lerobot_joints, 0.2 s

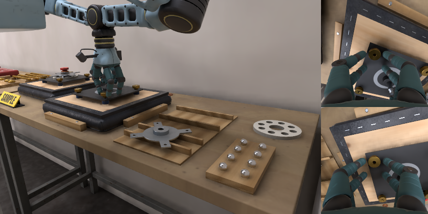R joints 58 43 -86 132 60 -92 9, 296 -100 89, 0 0 -100, 19 98 0, 36, tips 19 -26 131, 19 26 131, -19 26 131, -19 -26 131. L joints 85 24 -106 103 -98 73 10, 406 40 88, 0 0 -100, 33 -94 0, 35, tips 18 25 131, 19 -26 131, -19 -25 131, -19 25 131. Torso joints 741. Base. Camera -182 -669 255, 76 58 -30, 60 -80 -3
{"right_j1.pos": 57.6, "right_j2.pos": 43.2, "right_j3.pos": -86.1, "right_j4.pos": 132.4, "right_j5.pos": 59.9, "right_j6.pos": -92.0, "right_j7.pos": 8.7, "right_grip.pos": 32, "right_thumb_x.pos": 18.7, "right_thumb_y.pos": -26.0, "right_thumb_z.pos": 131.2, "right_index_x.pos": 18.6, "right_index_y.pos": 26.0, "right_index_z.pos": 130.8, "right_middle_x.pos": -18.6, "right_middle_y.pos": 25.7, "right_middle_z.pos": 131.1, "right_ring_x.pos": -18.6, "right_ring_y.pos": -25.7, "right_ring_z.pos": 131.2, "left_j1.pos": 85.5, "left_j2.pos": 23.7, "left_j3.pos": -106.3, "left_j4.pos": 102.8, "left_j5.pos": -98.5, "left_j6.pos": 73.5, "left_j7.pos": 10.5, "left_grip.pos": 31, "left_thumb_x.pos": 18.4, "left_thumb_y.pos": 25.5, "left_thumb_z.pos": 131.1, "left_index_x.pos": 18.6, "left_index_y.pos": -25.6, "left_index_z.pos": 131.1, "left_middle_x.pos": -18.6, "left_middle_y.pos": -25.2, "left_middle_z.pos": 130.7, "left_ring_x.pos": -18.6, "left_ring_y.pos": 25.3, "left_ring_z.pos": 130.9, "t1.pos": 741.3, "forward.pos": 0.0, "left.pos": 0.0, "turn_left.pos": 0.0}

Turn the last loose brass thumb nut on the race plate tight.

{"right_j1.pos": 56.3, "right_j2.pos": 43.7, "right_j3.pos": -84.9, "right_j4.pos": 132.6, "right_j5.pos": 59.4, "right_j6.pos": -92.5, "right_j7.pos": 16.4, "right_grip.pos": 16, "right_thumb_x.pos": 18.8, "right_thumb_y.pos": -14.0, "right_thumb_z.pos": 131.2, "right_index_x.pos": 18.6, "right_index_y.pos": 15.0, "right_index_z.pos": 130.8, "right_middle_x.pos": -18.6, "right_middle_y.pos": 13.7, "right_middle_z.pos": 131.1, "right_ring_x.pos": -18.6, "right_ring_y.pos": -13.7, "right_ring_z.pos": 131.2, "left_j1.pos": 85.8, "left_j2.pos": 24.8, "left_j3.pos": -106.6, "left_j4.pos": 103.8, "left_j5.pos": -98.4, "left_j6.pos": 72.8, "left_j7.pos": 1.4, "left_grip.pos": 15, "left_thumb_x.pos": 18.4, "left_thumb_y.pos": 13.5, "left_thumb_z.pos": 131.1, "left_index_x.pos": 18.6, "left_index_y.pos": -13.6, "left_index_z.pos": 131.1, "left_middle_x.pos": -18.6, "left_middle_y.pos": -14.2, "left_middle_z.pos": 130.7, "left_ring_x.pos": -18.6, "left_ring_y.pos": 14.3, "left_ring_z.pos": 130.9, "t1.pos": 741.3, "forward.pos": -0.1, "left.pos": 0.0, "turn_left.pos": 0.0}
